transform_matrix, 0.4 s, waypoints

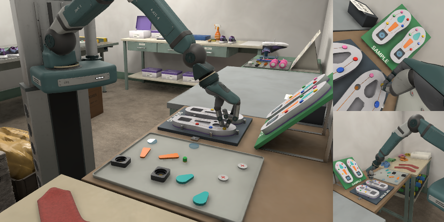R 642 303 52, -1 -3 -100, 88 47 -2, 0, tips 15 38 124, 16 53 126, 6 44 74. Camera 1171 -352 388, -74 58 -34, 62 79 0
matrix: -0.472 0.882 -0.007 0.642 0.881 0.472 -0.031 0.303 -0.024 -0.021 -1.000 0.052; gripper: 0.000; thumb: 0.015 0.038 0.124; index: 0.016 0.053 0.126; middle: 0.006 0.044 0.074

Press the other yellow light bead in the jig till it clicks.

matrix: -0.440 0.898 -0.023 0.641 0.898 0.440 -0.011 0.302 0.001 -0.025 -1.000 0.036; thumb: 0.016 0.043 0.124; index: 0.017 0.048 0.125; middle: 0.006 0.043 0.074
